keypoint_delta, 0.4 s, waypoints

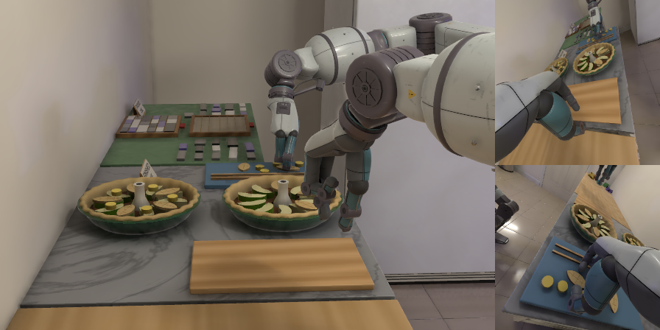R 98 493 1532, 0 100 1, -12 1 -99, 21, tips 24 29 133, 25 86 135, 9 54 93. L 132 367 909, 0 100 0, 54 0 -84, 14, tips 21 -34 153, 23 -83 155, 8 -54 93. Camera 513, 0 30 95, 100 0 0

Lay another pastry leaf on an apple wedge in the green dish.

R500508500500499495501499504t500501500i500500500m500500499 L500500500503500496498500504t500500500i500500500m500500500
